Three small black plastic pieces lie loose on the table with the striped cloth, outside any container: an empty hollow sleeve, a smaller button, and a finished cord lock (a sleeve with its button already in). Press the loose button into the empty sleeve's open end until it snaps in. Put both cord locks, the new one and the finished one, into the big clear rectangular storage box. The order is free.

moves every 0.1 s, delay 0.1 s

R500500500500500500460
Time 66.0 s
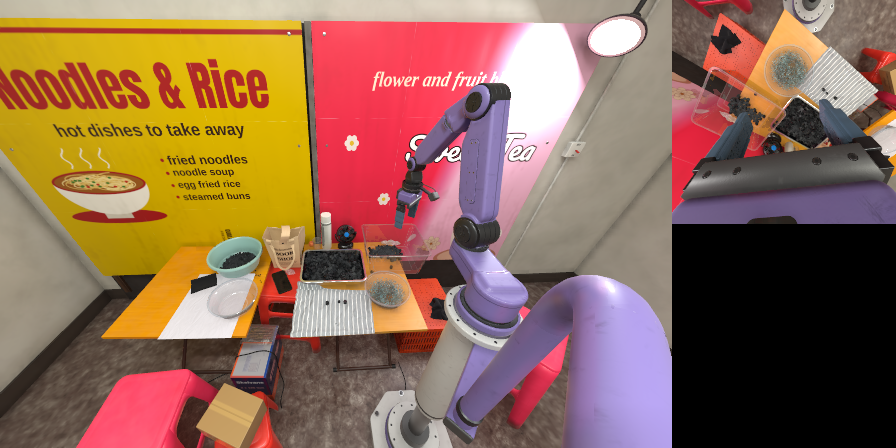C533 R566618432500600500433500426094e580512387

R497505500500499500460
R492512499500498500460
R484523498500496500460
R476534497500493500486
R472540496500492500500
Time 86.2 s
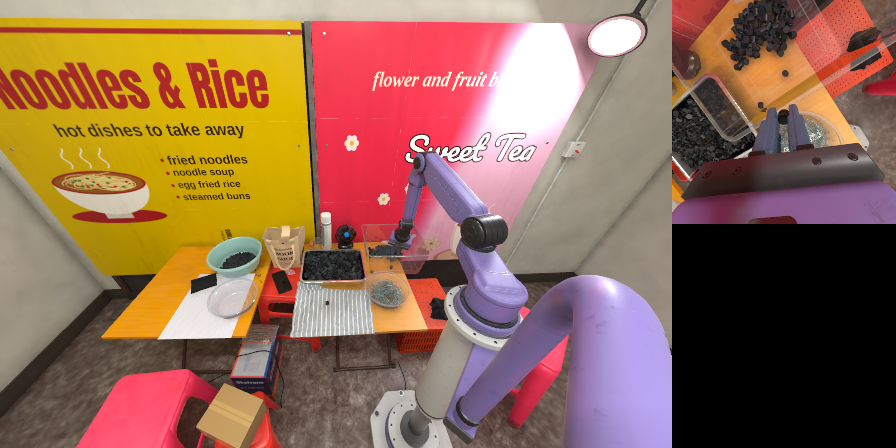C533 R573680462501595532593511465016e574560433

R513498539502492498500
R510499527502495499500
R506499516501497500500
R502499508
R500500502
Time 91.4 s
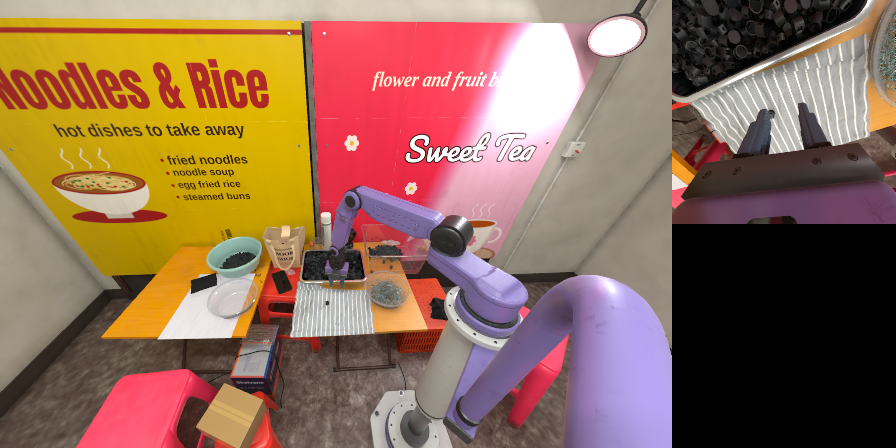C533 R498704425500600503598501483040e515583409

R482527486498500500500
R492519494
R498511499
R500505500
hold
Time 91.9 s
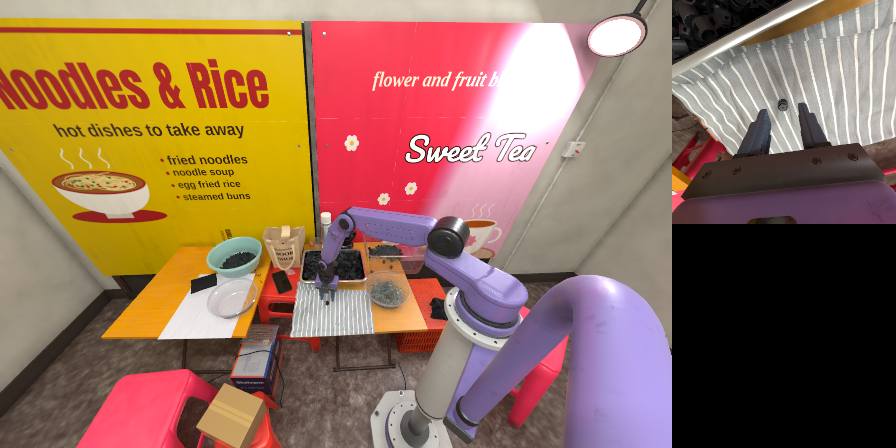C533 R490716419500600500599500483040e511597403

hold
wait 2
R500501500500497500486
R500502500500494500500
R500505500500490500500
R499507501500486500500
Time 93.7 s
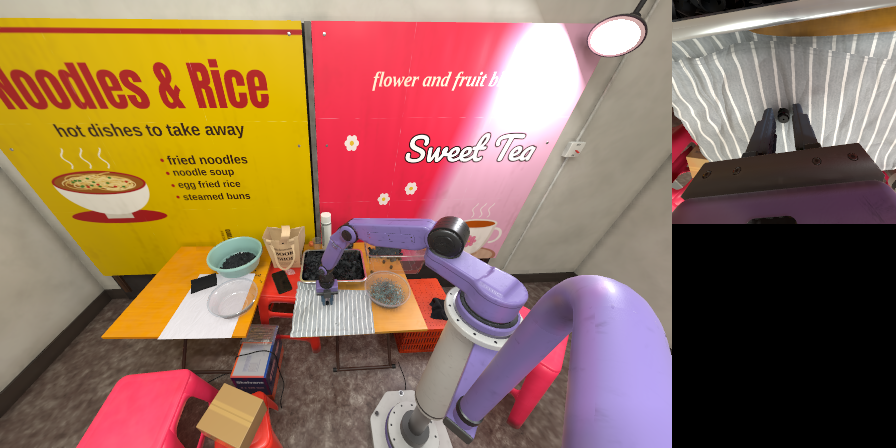C533 R490724419500600500600500509026e513607401

hold
hold
hold
hold
R500491500
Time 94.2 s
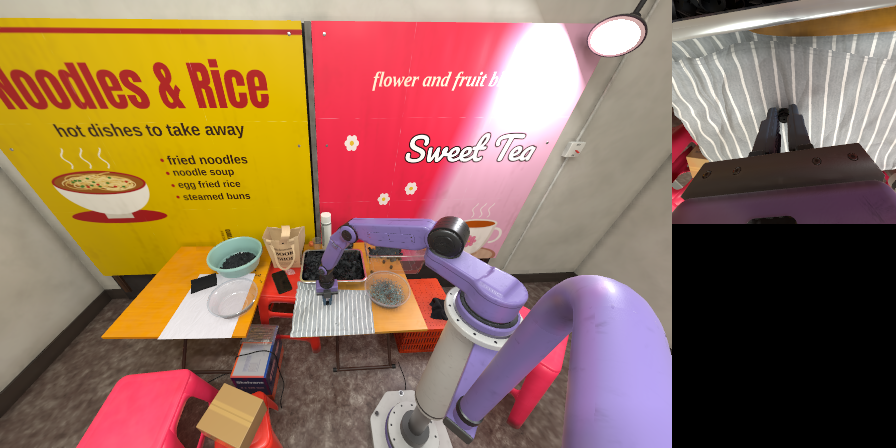C533 R489724419500600500600500509015e513607401

R500483500
R500483500
R500486500
R499492500
hold
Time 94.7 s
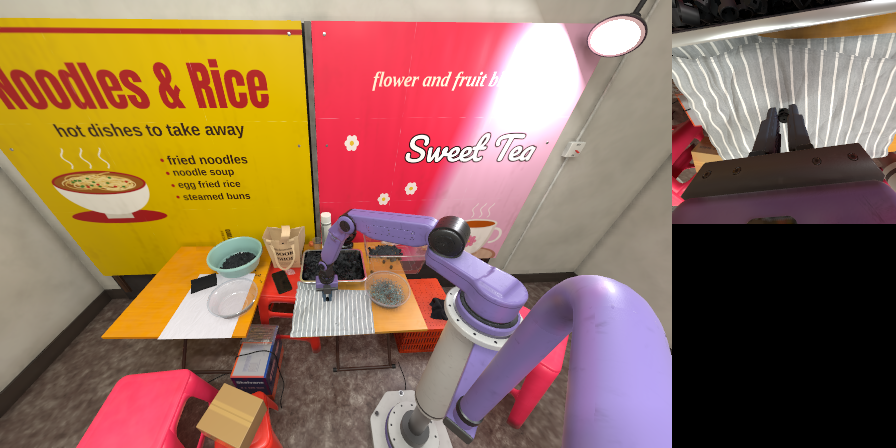C533 R490717419500600500600500509015e512599403

hold
R500500500
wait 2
R507495504501501500500
R515489509501502500500
R526482515501503501500
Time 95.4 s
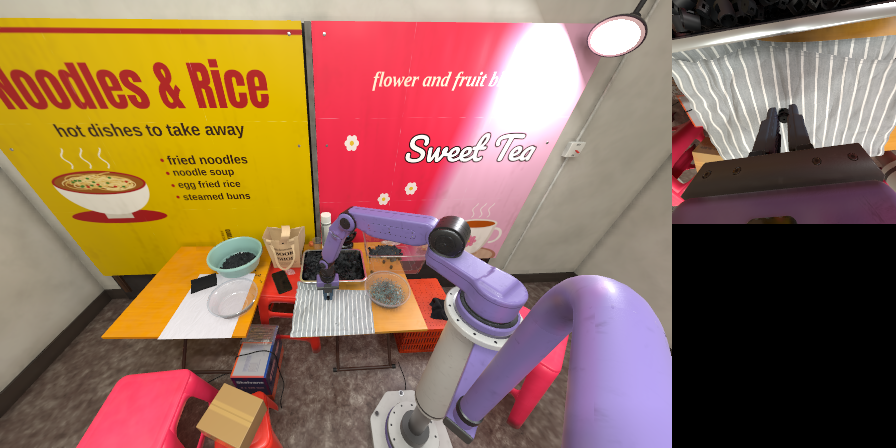C533 R491716420500600501600500508015e512597403

R534476520502504501500
R538473523502505500500
R539472523502505500500
R540472523502505500500
R540472523503505500500
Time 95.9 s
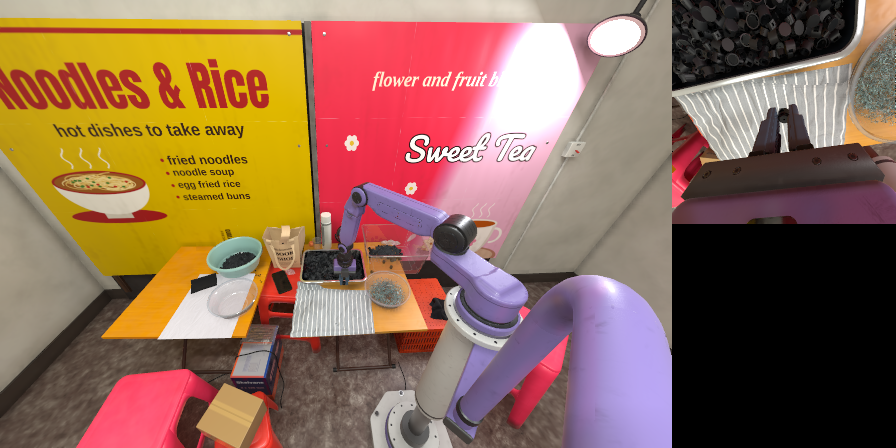C533 R511701432499600504600501499015e522580415

R539472523503506500500
R539473523502506500500
R540475524502505500500
R541477524502504500500
R543482525502504500500
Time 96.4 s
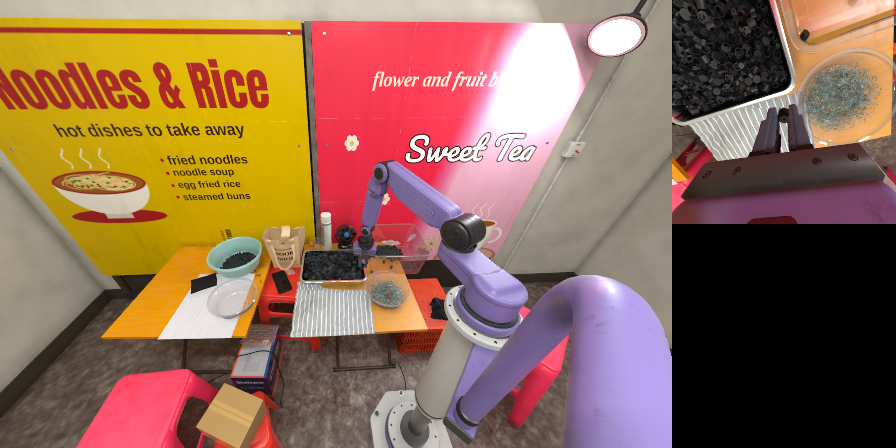C533 R533686445499600509599502489015e541565425

R545487526502504500500
R545492526502503500500
R545496527501503500500
R546499528501503500500
R546499528501502500500
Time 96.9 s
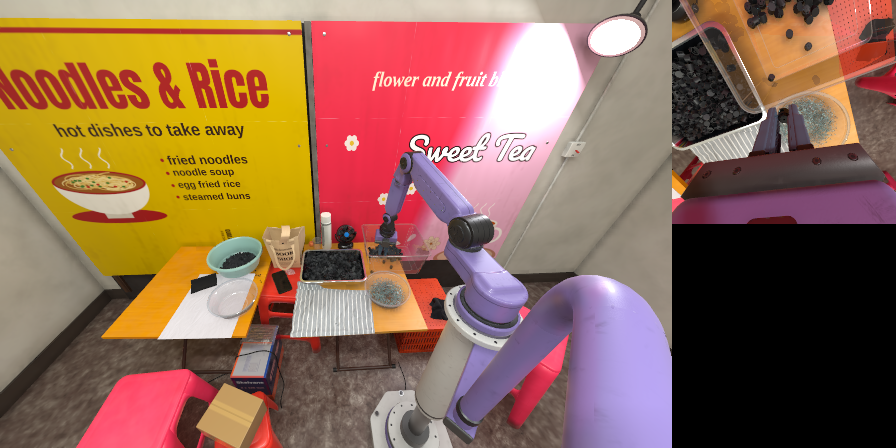C533 R558681459499599513598503482015e563560432

R546499527501502500500
R546500526502502500500
R545505527502502500500
R541513526501502500500
R529528521501502500500
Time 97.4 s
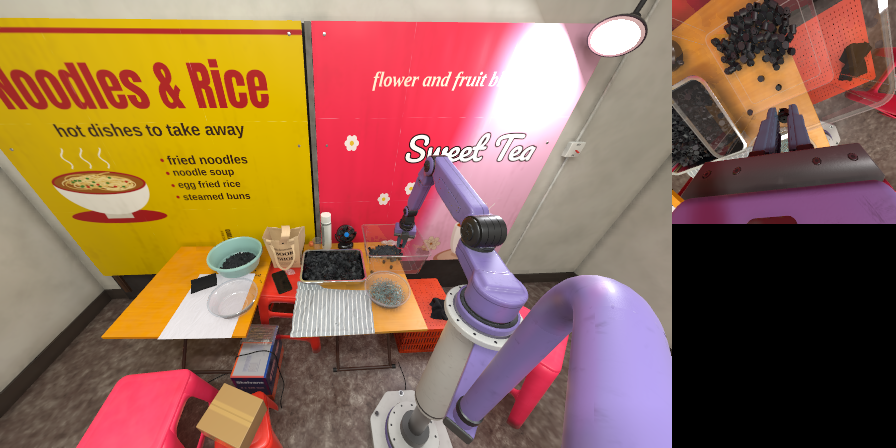C533 R584682475499599515598504478015e585564436

R517542516
R506550512
R501551509
R499548507
R498543507
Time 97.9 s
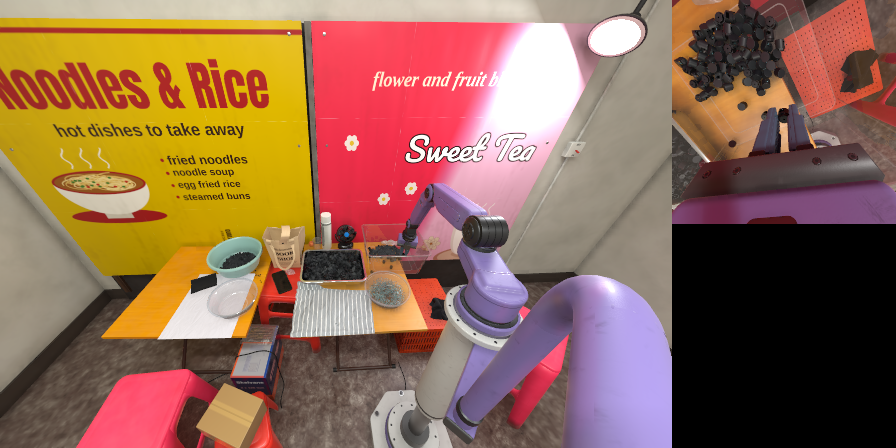C533 R590706482499599515597504477015e592590438

R498534506
R499526504
R499519503
R500513503500500500511
R499507502
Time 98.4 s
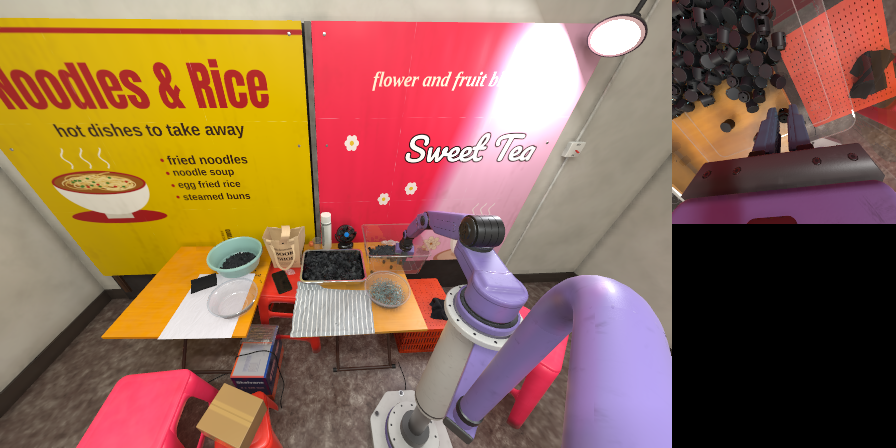C533 R590722484499599515597504477015e591615430

hold
hold
R501500500
hold
hold
hold
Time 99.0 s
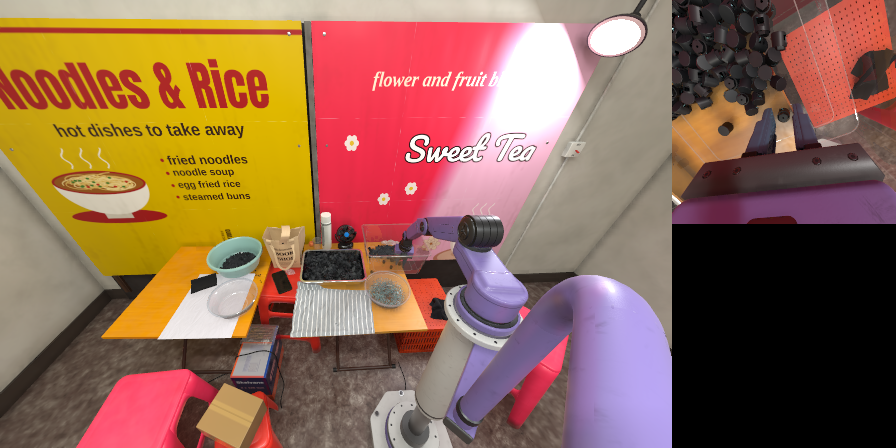C533 R590723485499599515597504477026e590620427

R500492499
R500483498
R500475497
R500470495
R500465493
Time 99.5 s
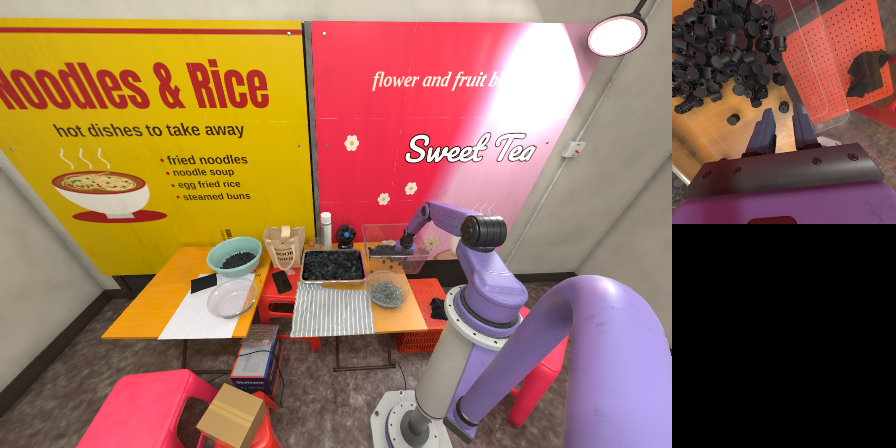C533 R590715484500599516597504477026e591607434

R500459492e498446511
R500454492500500500540
R500452492500500500540
R501453492499500500540
R500459493499500500540
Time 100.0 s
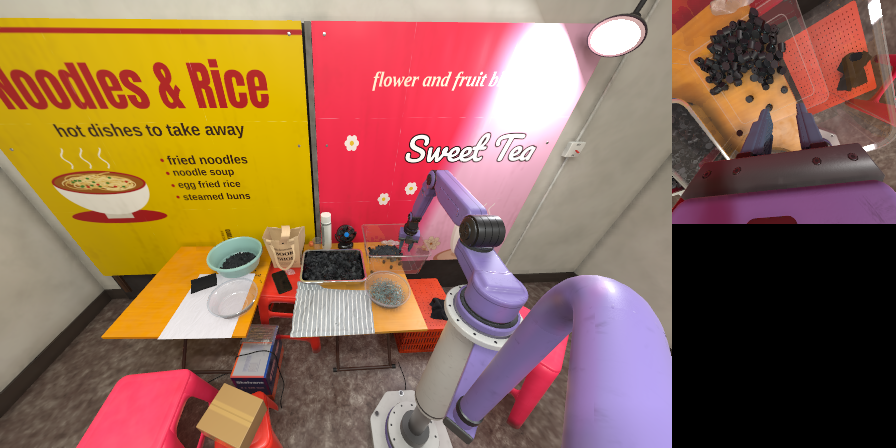C533 R590690480499599517597504477050e591577438

R500467495499500500529
R500478497
R500487498
R500495499
R500499499
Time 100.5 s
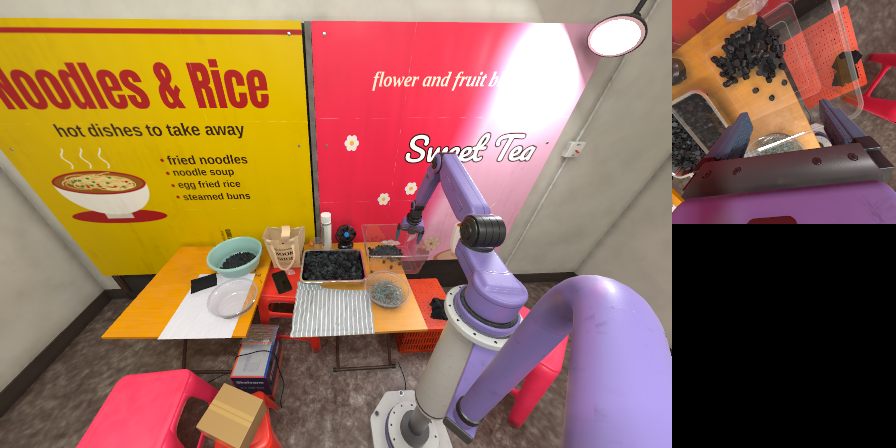C533 R590676478499599516597504477094e591561436

hold
hold
hold
hold
hold
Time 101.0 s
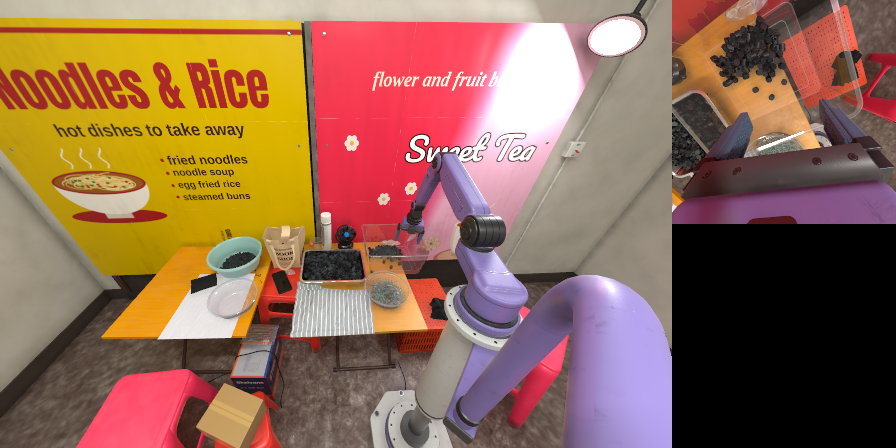C533 R590676478499599516597504477094e591561436

hold
hold
hold
hold
hold
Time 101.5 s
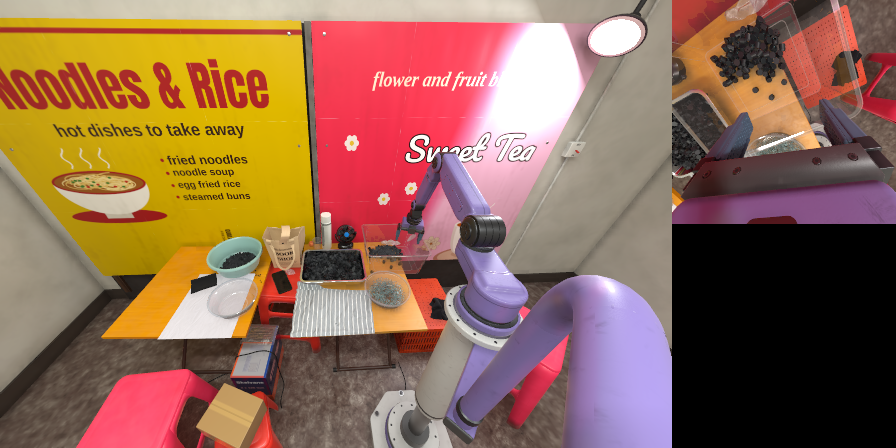C533 R590676478499599516597504477094e591561436

done
